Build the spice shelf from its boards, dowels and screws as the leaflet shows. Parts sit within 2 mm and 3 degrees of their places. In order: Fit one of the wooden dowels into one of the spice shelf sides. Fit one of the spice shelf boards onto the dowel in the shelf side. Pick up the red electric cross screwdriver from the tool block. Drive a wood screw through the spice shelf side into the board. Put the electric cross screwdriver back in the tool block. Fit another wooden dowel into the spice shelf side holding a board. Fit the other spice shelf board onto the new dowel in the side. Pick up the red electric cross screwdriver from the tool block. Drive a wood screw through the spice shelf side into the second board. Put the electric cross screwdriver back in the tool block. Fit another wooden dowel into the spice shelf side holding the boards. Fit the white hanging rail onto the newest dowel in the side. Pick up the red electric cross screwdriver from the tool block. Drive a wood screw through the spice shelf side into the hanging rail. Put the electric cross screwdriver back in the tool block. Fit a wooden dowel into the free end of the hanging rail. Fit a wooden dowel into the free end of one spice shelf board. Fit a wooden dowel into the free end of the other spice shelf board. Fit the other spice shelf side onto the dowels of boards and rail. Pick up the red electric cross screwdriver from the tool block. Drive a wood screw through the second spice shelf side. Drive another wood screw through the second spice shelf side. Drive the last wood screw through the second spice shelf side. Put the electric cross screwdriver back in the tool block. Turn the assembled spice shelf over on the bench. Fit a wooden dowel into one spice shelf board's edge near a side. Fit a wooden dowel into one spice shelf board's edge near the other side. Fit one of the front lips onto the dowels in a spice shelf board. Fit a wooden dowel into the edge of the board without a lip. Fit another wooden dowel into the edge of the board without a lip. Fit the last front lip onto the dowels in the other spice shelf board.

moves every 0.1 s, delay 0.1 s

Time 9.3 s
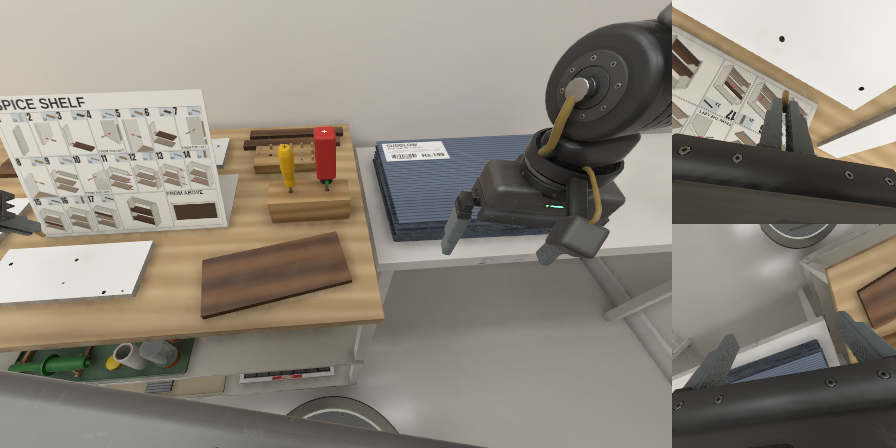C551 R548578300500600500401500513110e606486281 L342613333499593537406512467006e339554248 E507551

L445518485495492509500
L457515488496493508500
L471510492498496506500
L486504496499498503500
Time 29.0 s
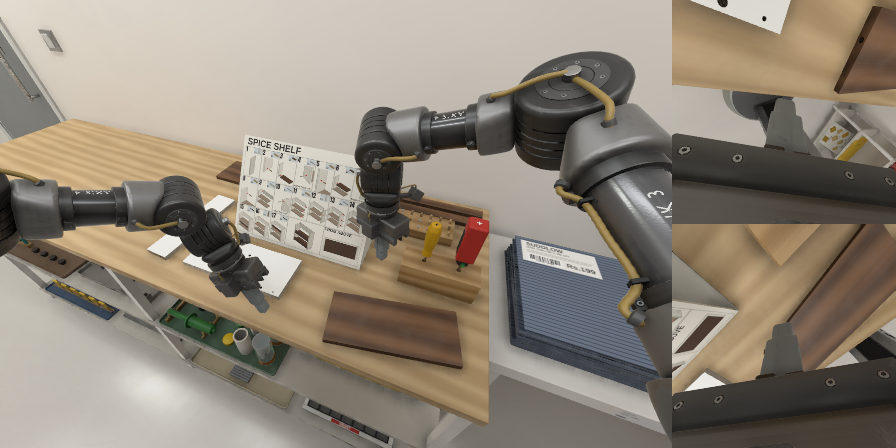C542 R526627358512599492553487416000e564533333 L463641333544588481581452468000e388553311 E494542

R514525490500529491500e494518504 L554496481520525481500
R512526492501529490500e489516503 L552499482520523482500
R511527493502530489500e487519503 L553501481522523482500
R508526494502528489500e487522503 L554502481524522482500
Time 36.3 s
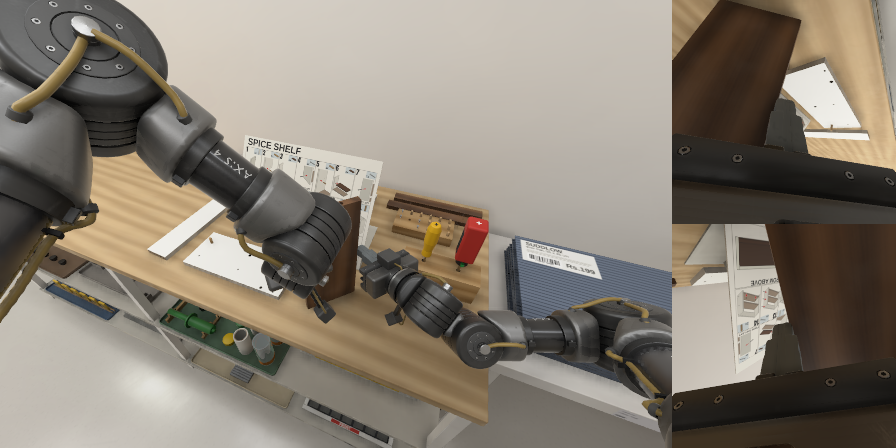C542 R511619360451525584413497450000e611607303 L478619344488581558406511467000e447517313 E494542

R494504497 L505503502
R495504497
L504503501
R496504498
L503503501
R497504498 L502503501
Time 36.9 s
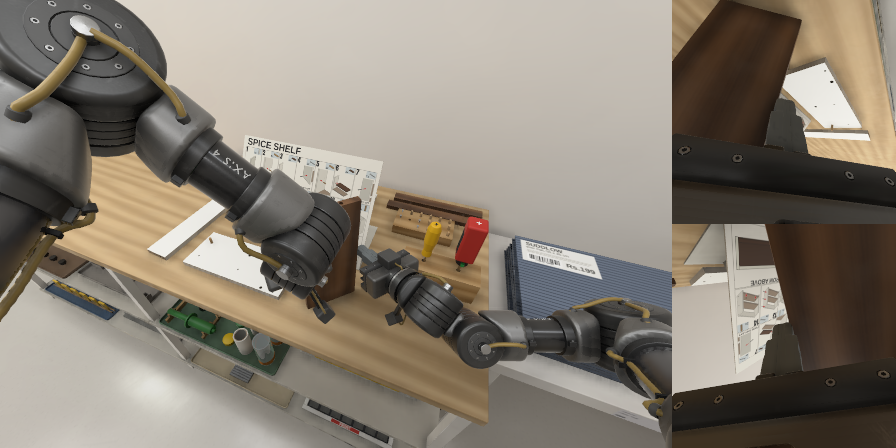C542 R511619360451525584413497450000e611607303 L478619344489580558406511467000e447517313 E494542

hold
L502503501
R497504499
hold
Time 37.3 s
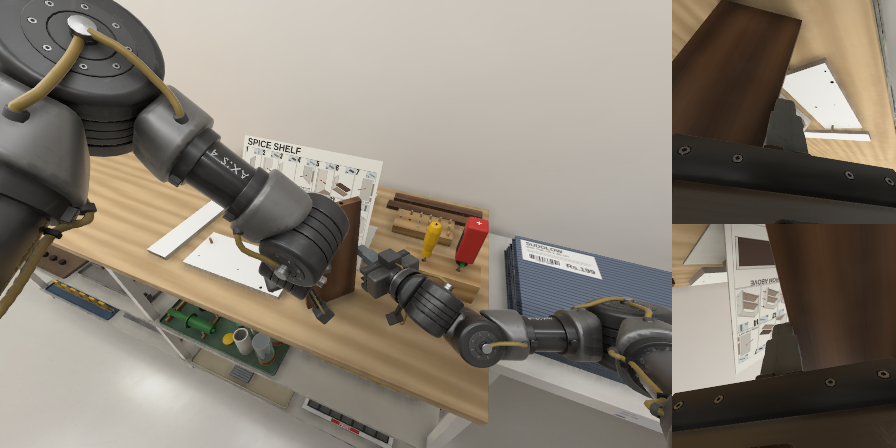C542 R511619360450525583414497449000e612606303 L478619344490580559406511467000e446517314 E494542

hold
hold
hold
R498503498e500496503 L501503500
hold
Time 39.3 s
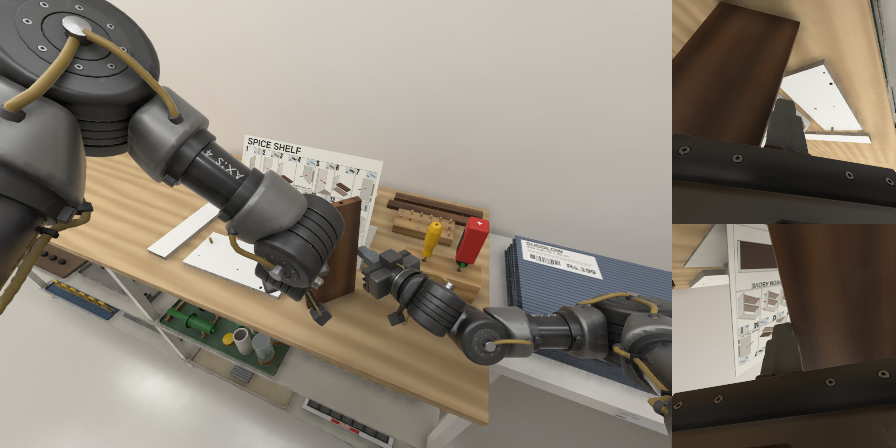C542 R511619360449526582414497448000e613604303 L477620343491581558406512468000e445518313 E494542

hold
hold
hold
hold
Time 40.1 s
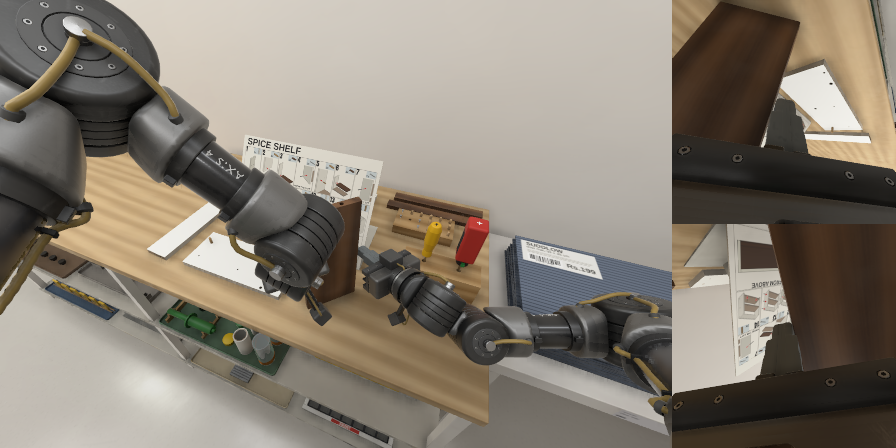C542 R511619360449526582414497448000e613604303 L477620343491581558406512468000e445518313 E494542

hold
hold
hold
hold
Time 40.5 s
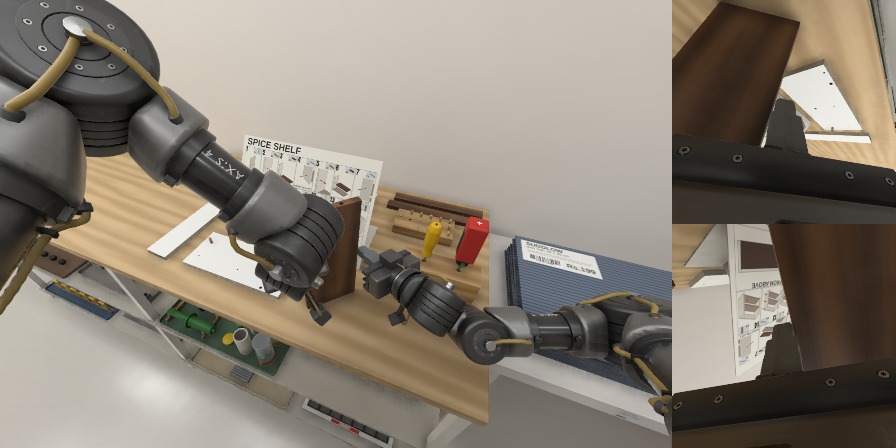C542 R511619360449526582414497448000e613604303 L477620343491581558406512468000e445518313 E494542

hold
hold
R501500500 L499500499
R502500501 L497500499
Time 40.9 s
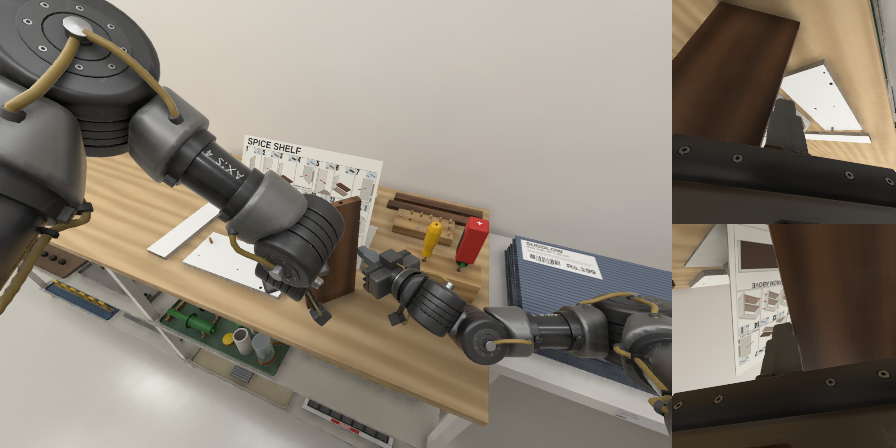C542 R511619360449526582414497448000e613604303 L477620343491581558406512468000e445518313 E494542

R505500502 L495500498
R507500503 L492500497
R509500504 L490500495
R510500504 L489500495
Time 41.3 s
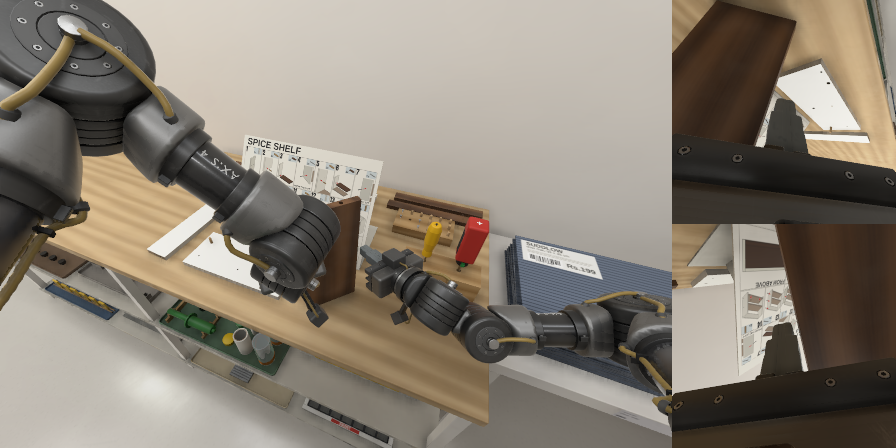C542 R513620361450526582414497448000e615602303 L475620343491581558406512468000e444517313 E494542

R510500504 L490500496
R508500503 L492500497
hold
hold
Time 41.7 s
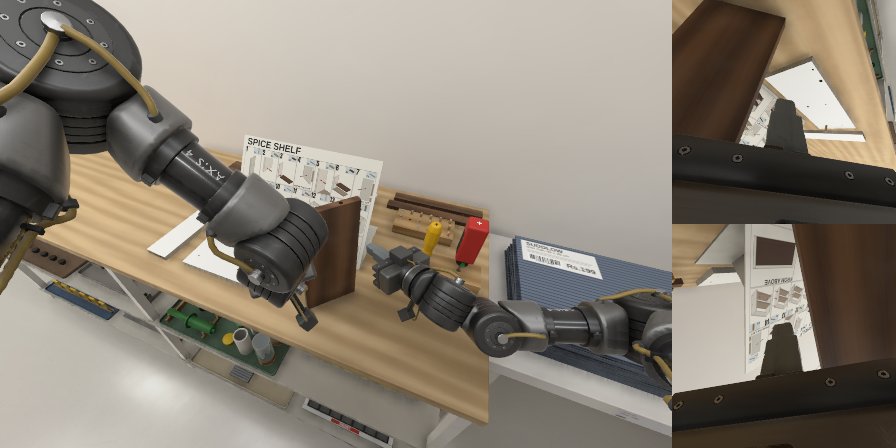C542 R517620362449526582414497448000e619599302 L471620341491581558406512468000e441517314 E494542

hold
L499493498499498495500
L497485496497494490500
L494475494494489483500
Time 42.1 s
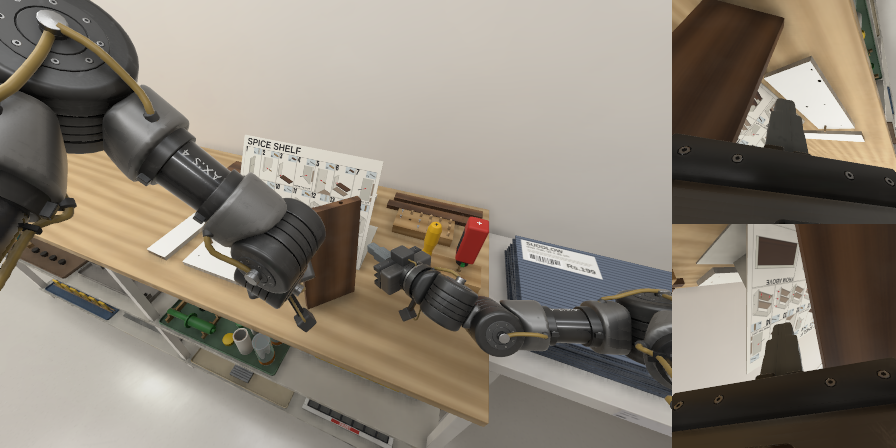C542 R517620362449526582414497448000e619599302 L471619340492581558407514467000e439516313 E494542

R499499500 L493470491491484477500
L493466491490480473500
L493468491489478473500
L493471492489477475500e445491480
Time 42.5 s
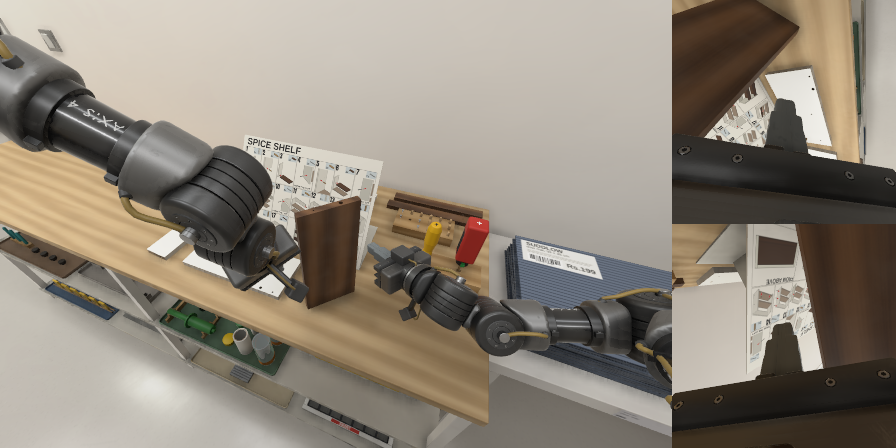C542 R517619363449526582414497448000e619599302 L469608338505587549423535447000e417509309 E494542

L494475492488477477540e453494480
L494476493487475477540
L492477493487474478540
L491478493486473478540
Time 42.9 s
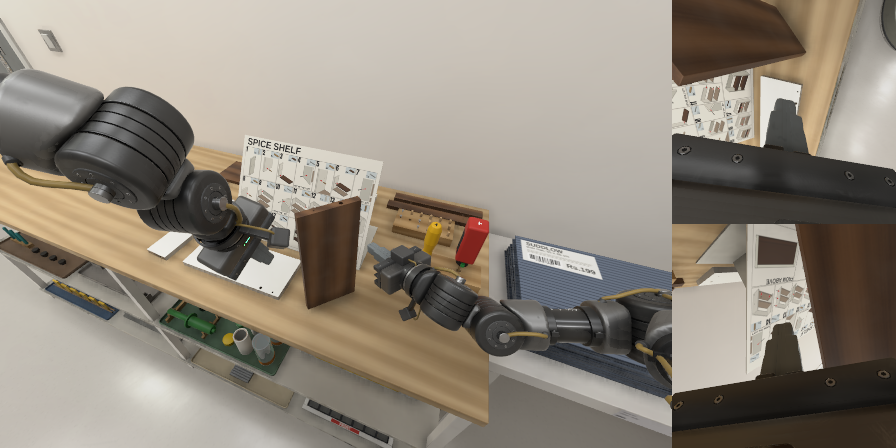C542 R517620363449526582414497448000e619599302 L465595334523590538465544417012e392507299 E494542

L491480493485472478500
L490481494485471478500
L489483495485472479500e465510479
L488488495484472479500e467513479
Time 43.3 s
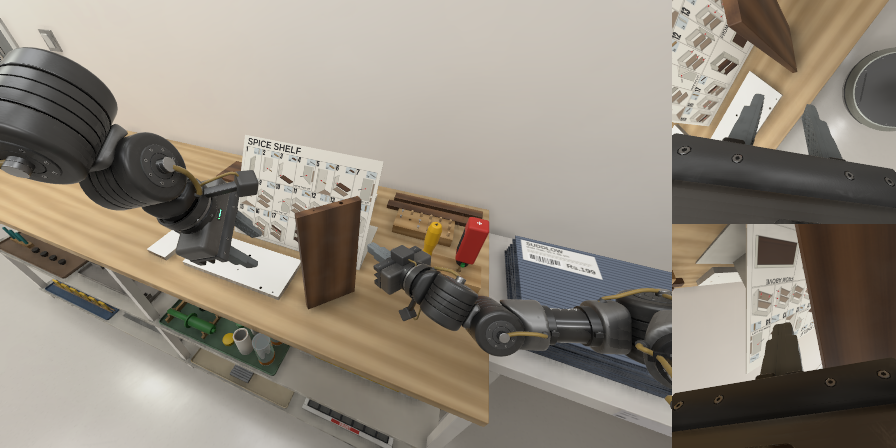C542 R517619363449526582414497448000e619599302 L462588332535588532507531405045e381509293 E494542

L488494496483472479500e468517481
L489501498483472480500
R500500500 L490506500482472480500
L495510502481473479500
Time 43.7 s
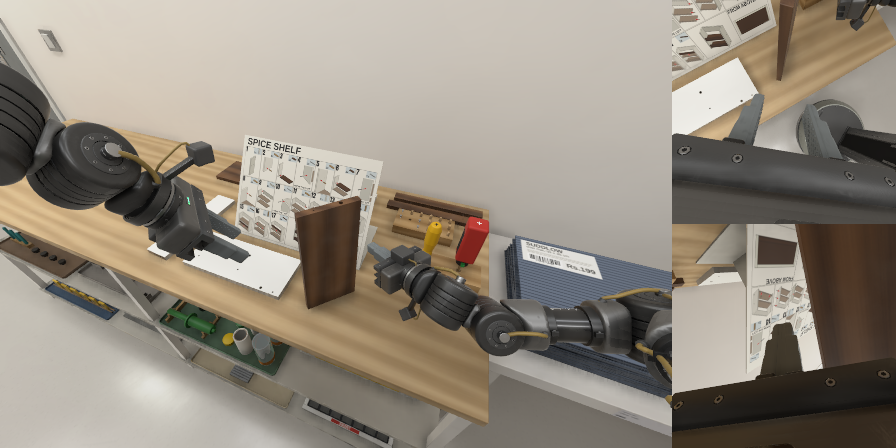C542 R517619363449526582414497448000e619599302 L458585330548583529549502413045e368516285 E494542

L499513504481473479500
L502514505482475481500
L503513505482476481500
L505512505481477480500
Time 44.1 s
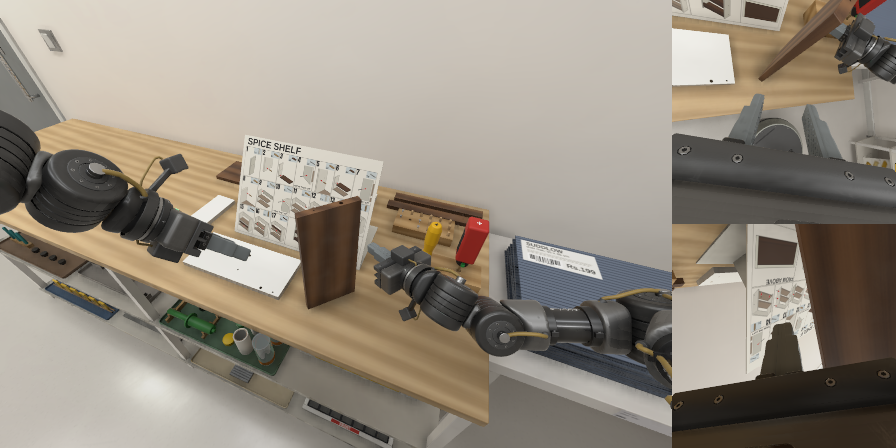C542 R518620363449526582414497448000e619599302 L457590331560575528573464442045e360528283 E494542

L506512506480476479500e491524497
L508512506479477479500
L508511506479478479500
L509510506478479478500
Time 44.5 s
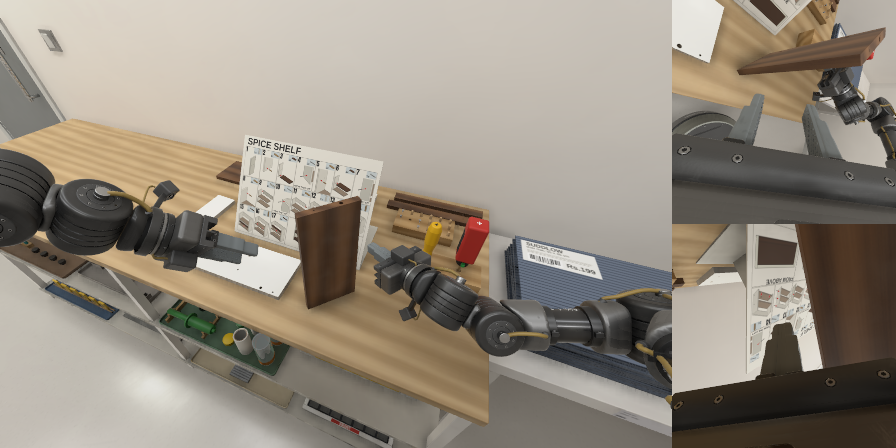C542 R518619363449526582414497448000e619599302 L460596334571563531569428487045e356541282 E494542

L509509507478479478500
L510509507477480477500
L510508506476482476500
L510508506475483476500
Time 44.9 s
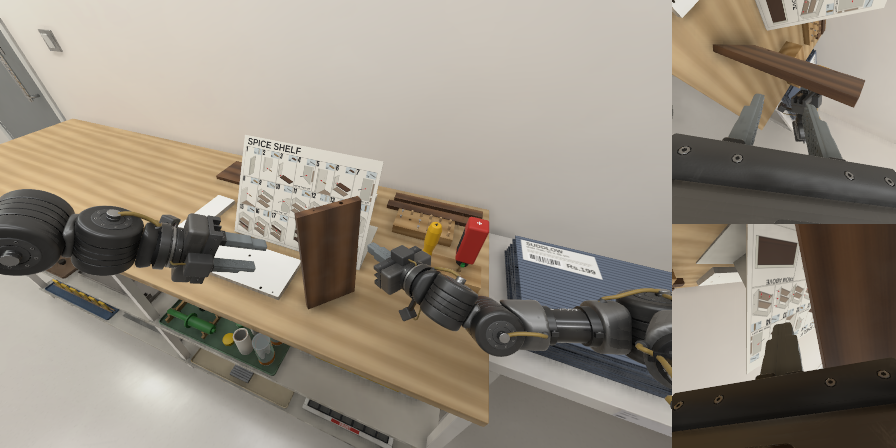C542 R518620363449526582414497448000e619599302 L463599337579551534546414524045e355549282 E494542

L510507507475485476500e501525501
L511507506475486475500
L511506506475487475500
L511505506475489476500
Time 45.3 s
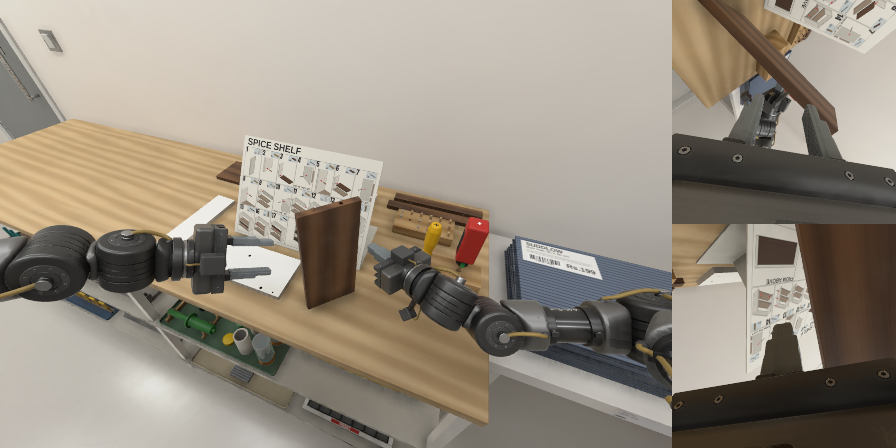C542 R518620363449526582414497448000e619599302 L467602339586535537507420560045e355561282 E494542

L511504506476491476500
L511504506475493476500
L511504506474494475500e509528503
L511503506473495474500e511527504
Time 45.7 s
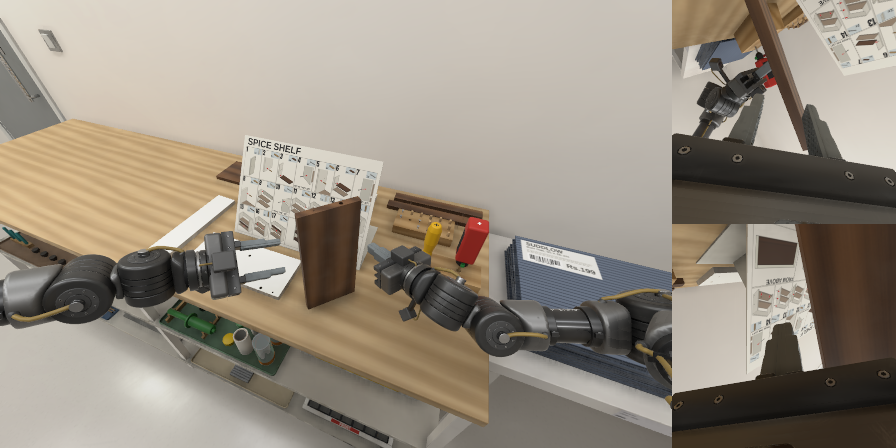C542 R517620363449526582414497448000e619599302 L472604342590519539475450583045e357573282 E494542

L511503506474496475500
L509502505480498480500
L506501502487499487500
L502501501493499493500
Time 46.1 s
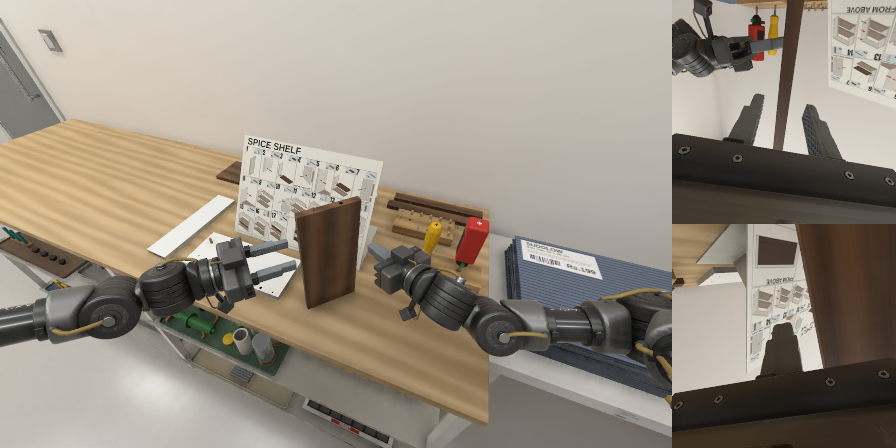C542 R517620363449526582414497448000e619599302 L476605344591501540460495591045e362584284 E494542

L501500500
hold
hold
L505500501
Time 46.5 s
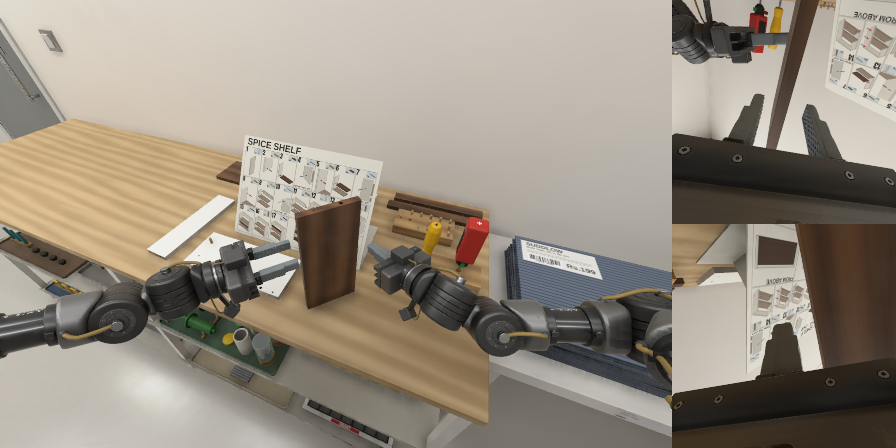C542 R518620363449526582414497448000e619599302 L476605345591499541459500591045e362585284 E494542

L510500503500500501500
L518500507
L525500511
L531500514
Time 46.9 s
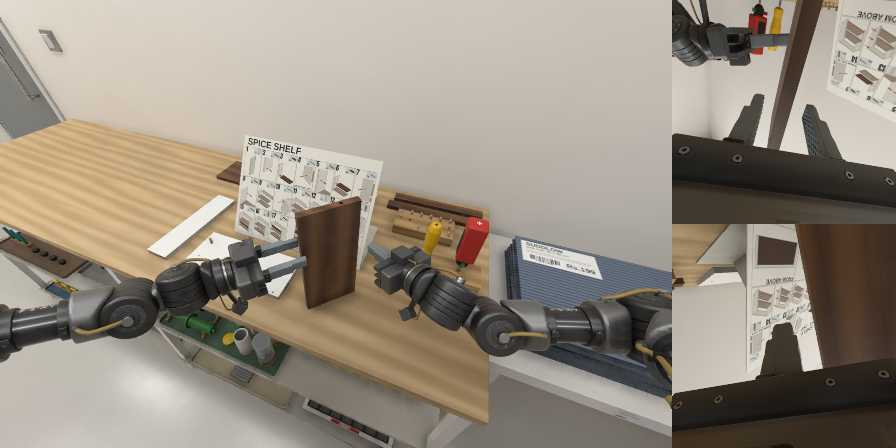C542 R518620363449526582414497448000e619599302 L483605347591500541459500591045e367587288 E494542

L532500515e526505523
L529500513500499500500e525503521
L525500511
L518500508
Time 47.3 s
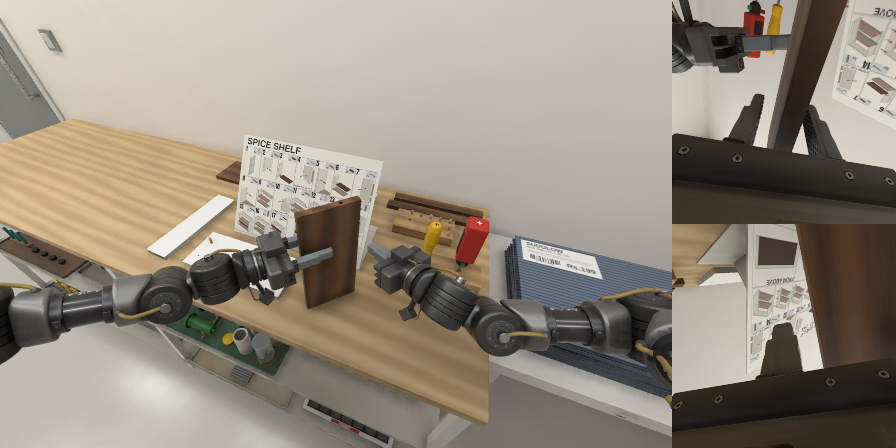C542 R517619363449526582414497448000e619599302 L495605353591500541459500591045e377589296 E494542

L511500505
L505500502
hold
hold
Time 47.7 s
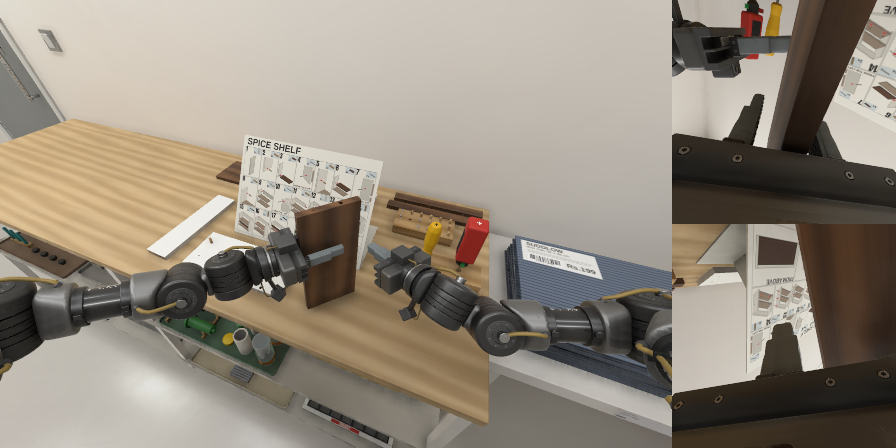C542 R517619363449526582414497448000e619599302 L498606354591500542458500591045e380589298 E494542

L500500500500500500460
L500500500500500500460
L500500500500500500460
L500499499500500500471
hold
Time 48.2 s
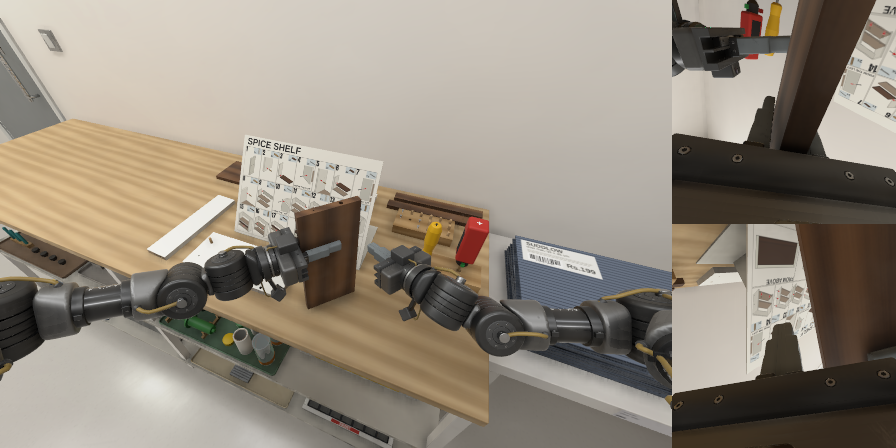C542 R517619363449526582414497448000e619599302 L498606354591500542458500591015e380589298 E494542

hold
hold
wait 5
R499497501498498497500 L500496500
R498493502496496494500 L500492500
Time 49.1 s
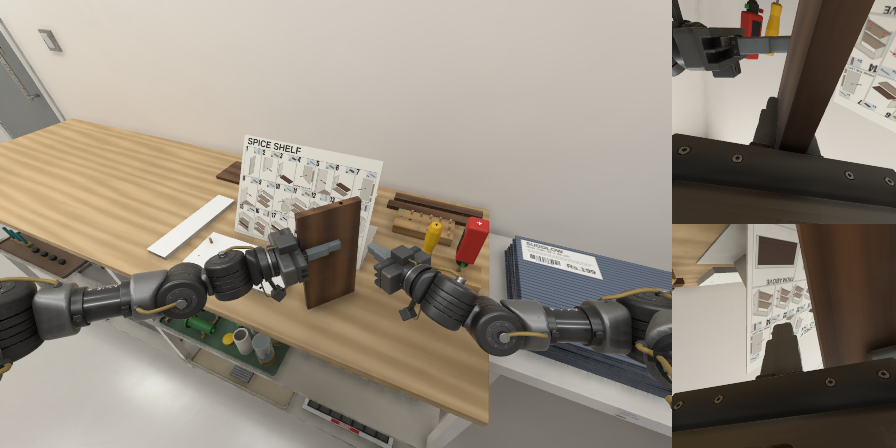C542 R517619363449526582414497448000e619599302 L498606354591500542458500591015e380589298 E494542

R497488504494493490500 L497485499
R498486505491491487500 L494481499
R499483506490489484500 L486475498
R501481508488487481500e488418529 L473470497
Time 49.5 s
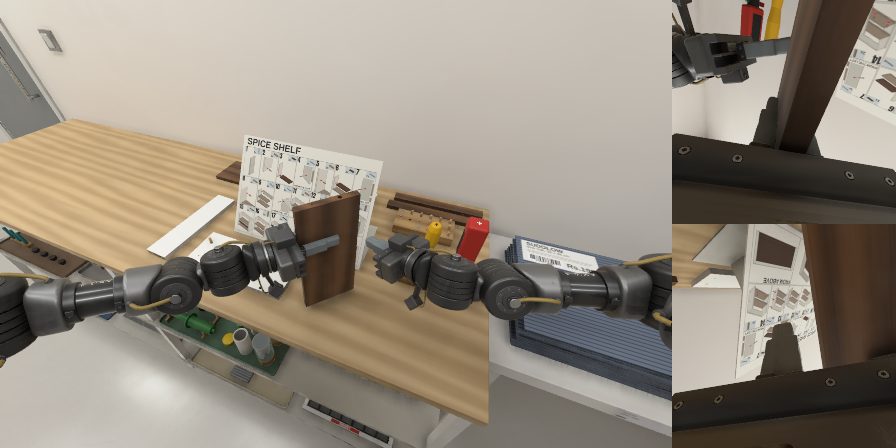C542 R516614364446540574420504439000e621575312 L496600354591500542458500591015e376585298 E494542

R501480508486485480500e482421525 L461468495
R501476509485483478500e476429521 L455467495
R501474508484481478500e472438516 L456471495
R501474508484480480500 L467478496
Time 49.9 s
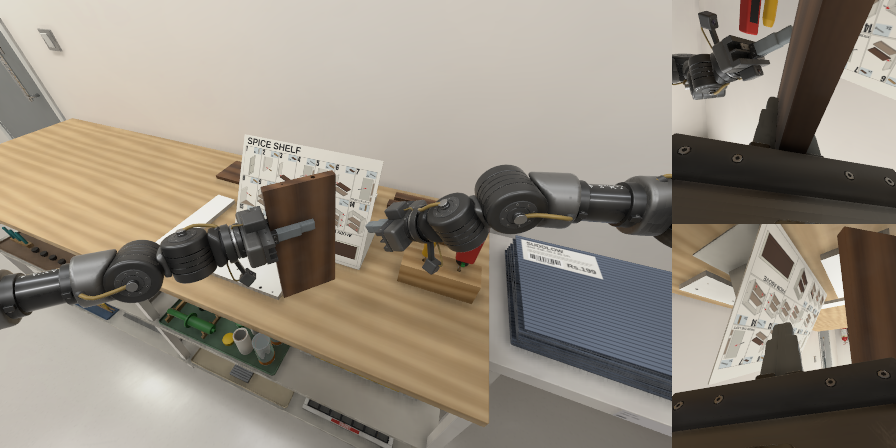C542 R516607368446563556435512425000e616553319 L483589352591501542458500591015e367577292 E494542

R502476507484480482500 L479487498
R501475507485480484500 L491492499
R500477505486482487500
R499482503490486491500
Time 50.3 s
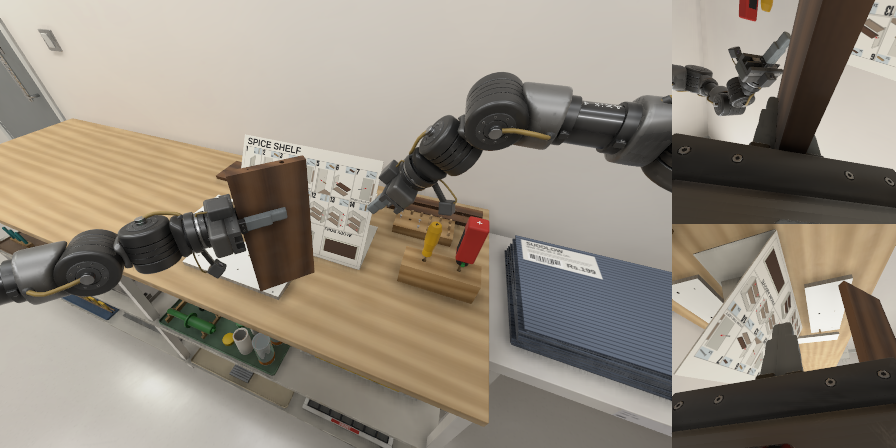C542 R517597371454585526461507408000e603534323 L473582352591500542458500591015e359572285 E494542

R499488502493491494500
hold
R501498500
L501499500
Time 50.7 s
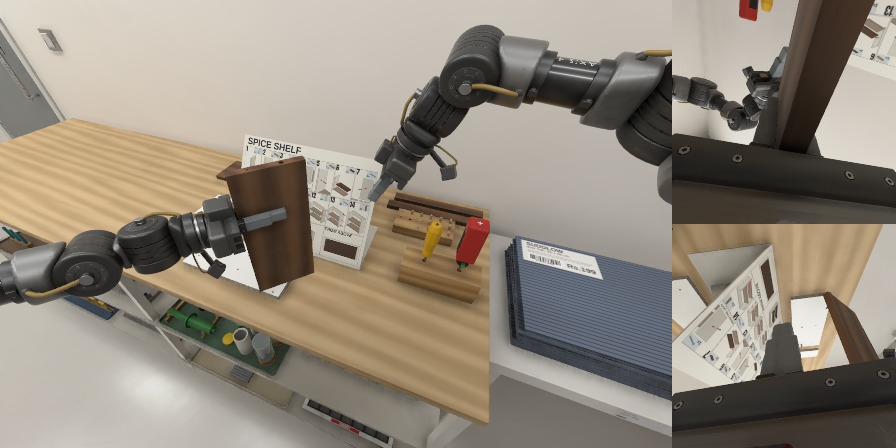C542 R517592372459591510475500403000e593527326 L473583351591500542458500591015e360572285 E494542

hold
hold
B501500505
B502500516
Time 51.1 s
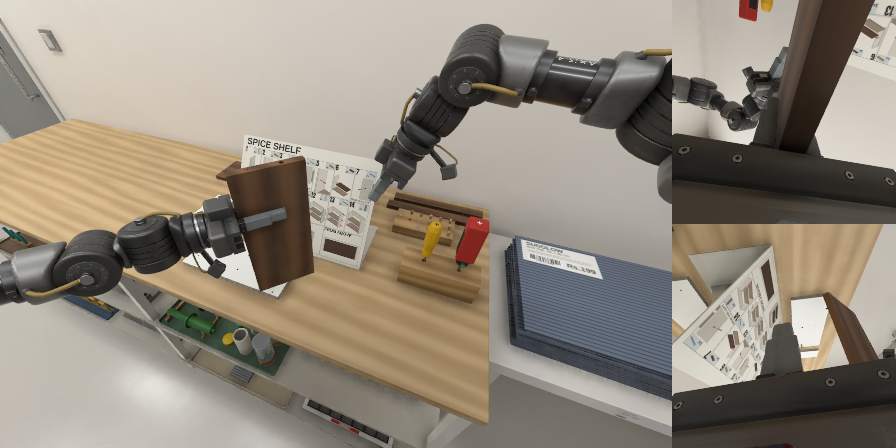C542 R517592372459591510475500403000e593527326 L473583352591500542458500591015e359572285 E494542

B504500530
R497500500 B505500544
L497500500 B507500556
R496499499500499500500 L496499499 B508500564
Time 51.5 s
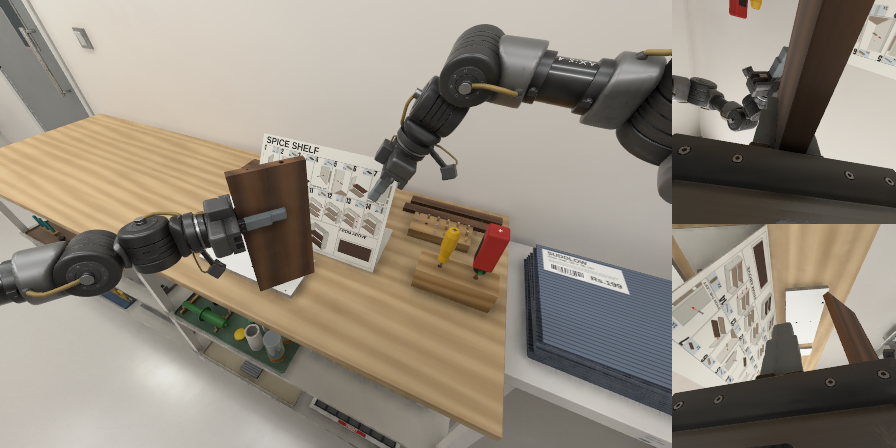C542 R516592372459591510475500403000e590527328 L473583351591500542458500591015e357572282 E494542

R498499499 B509501570
B509501574
B510501574
B509501571
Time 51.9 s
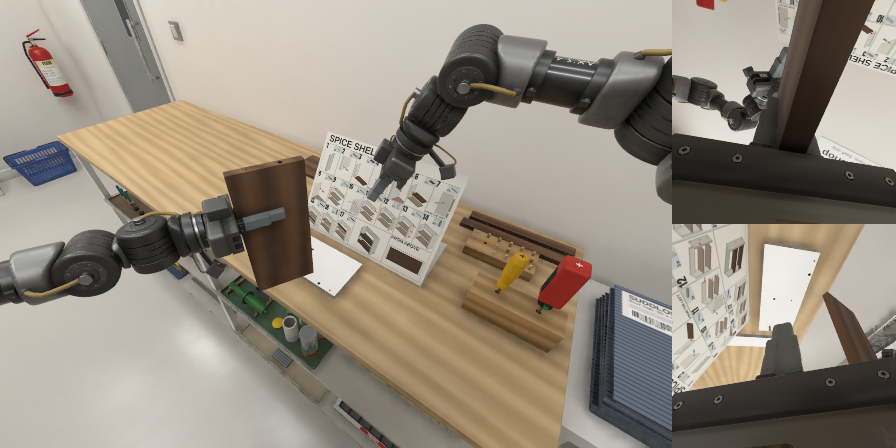C542 R516592372459591510476500403000e590527329 L473583351591500542458500591015e357572282 E494542

B509501567
B507500557
B506500546
B504500532
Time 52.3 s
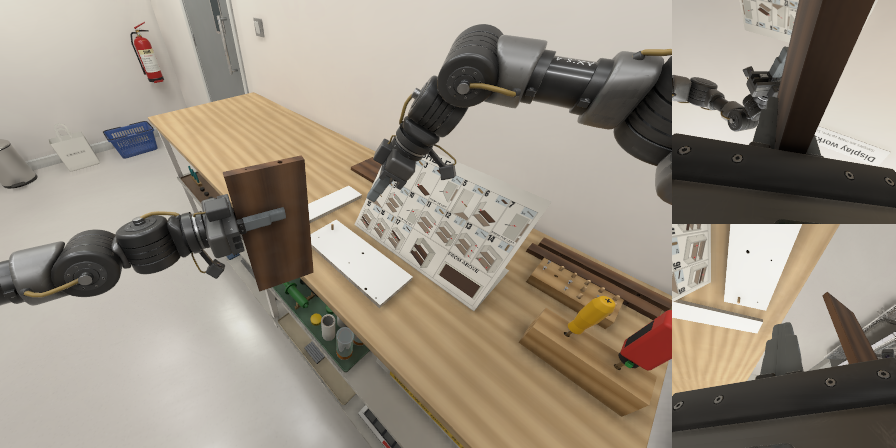C542 R516592372459591510476500403000e592527327 L473583351591500542458500591015e359572283 E494542

R503499499 L503499499 B503500518
hold
R503500499 L504499500
R502500499
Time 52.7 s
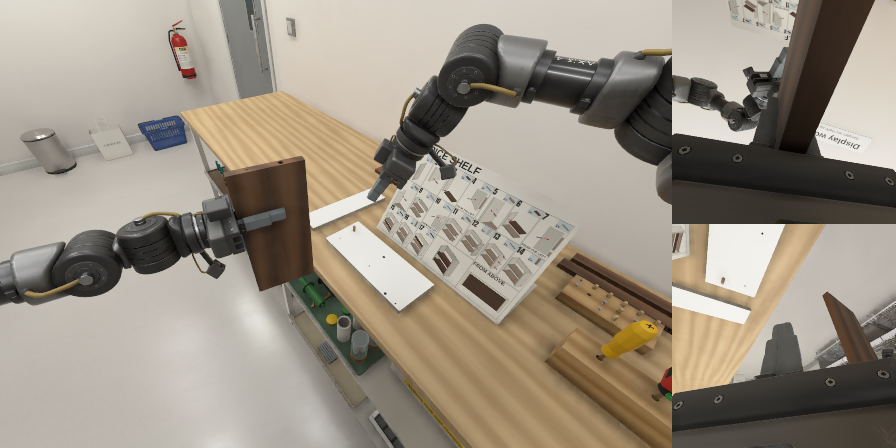C542 R516592372459591510476500403000e593527326 L473583351591500542458500591015e360572285 E494542

hold
hold
hold
R500501500 L500501500
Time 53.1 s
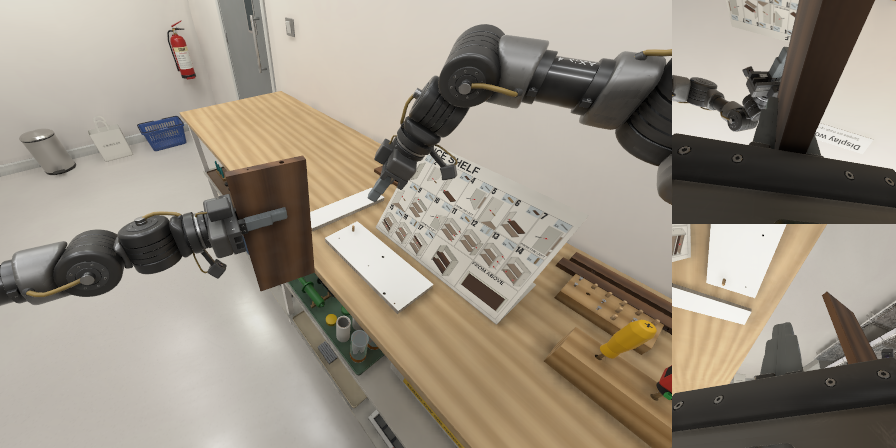C542 R517592372459591510476500403000e593527326 L474583352591500542458500591015e360572285 E494542

R501507499e500507500 L501506500e500507500
R501516499e500516500 L501515499e500516500
R500524500e500524500 L500523499e500523500
R499527501e500526501 L499527500e500526500
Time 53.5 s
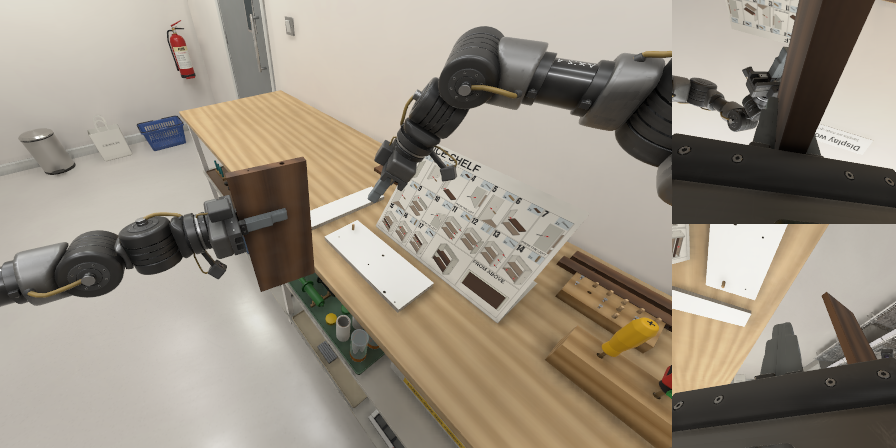C542 R517592372459591510476500403000e593529326 L474583351591500542458500591015e360574286 E494542

R499526500e500525501 L500526500e500525500
R500524499e501523500 L500523499e500523500
R500521499e500522500 L500520499e500522500
R500518499e499520500 L500517499e499520500
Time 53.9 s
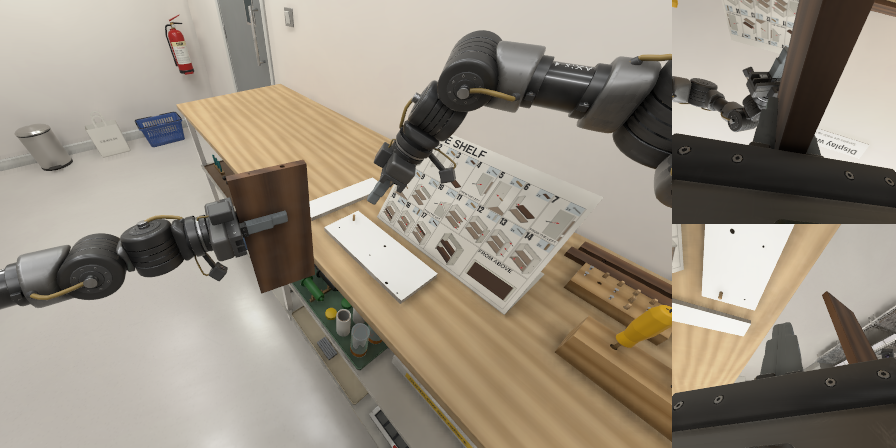C542 R517594372459591510476500403000e593529326 L473585351591500542458500591015e360574285 E494542

R500510500e499514499 L500510500e499514500
R500503500
hold
hold
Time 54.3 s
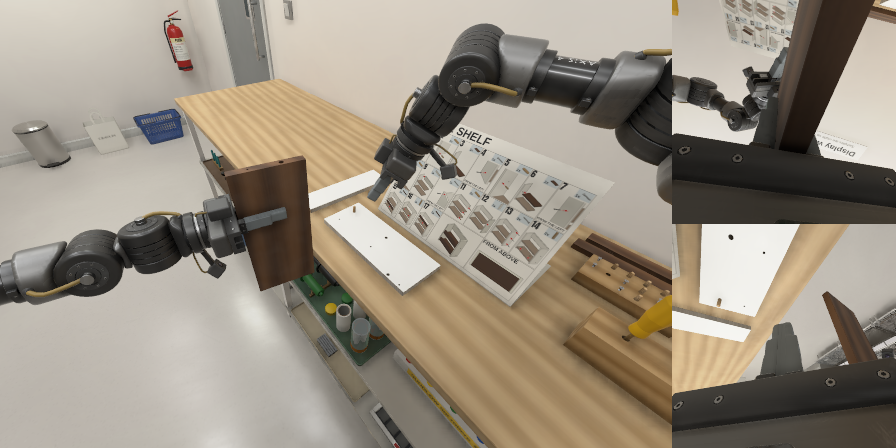C542 R517591372459591510476500403000e593527325 L473582351591500542458500591015e360572285 E494542

L501500499
hold
B501500501
R501500499 B507500500
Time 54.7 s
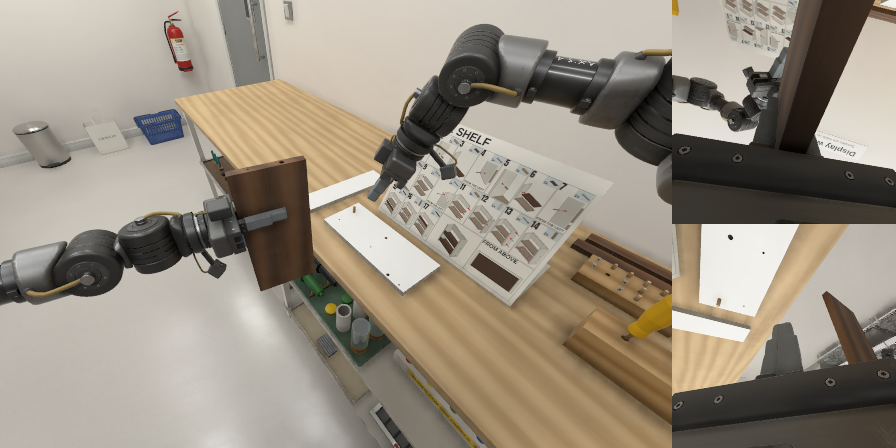C542 R516592372459591510476500403000e593527326 L474583352591500542458500591015e360572285 E494542

B514500500
B515500501
hold
hold
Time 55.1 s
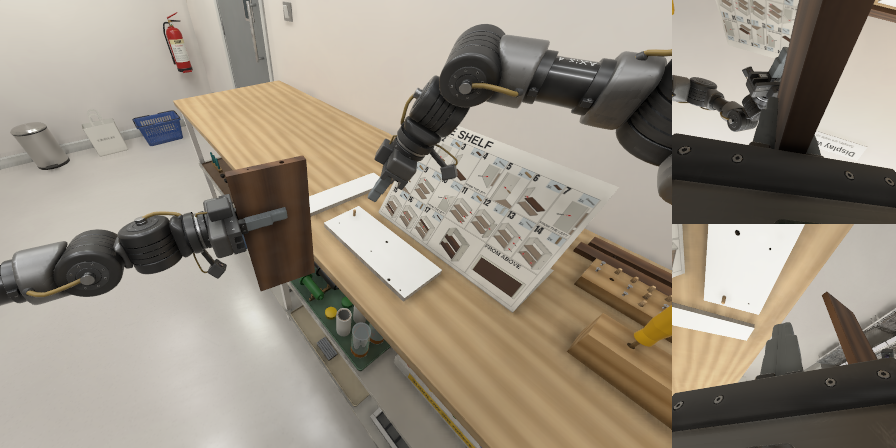C542 R517592372459591510476499403000e593527325 L473583351591500542458500591015e360572284 E494542

hold
hold
hold
hold
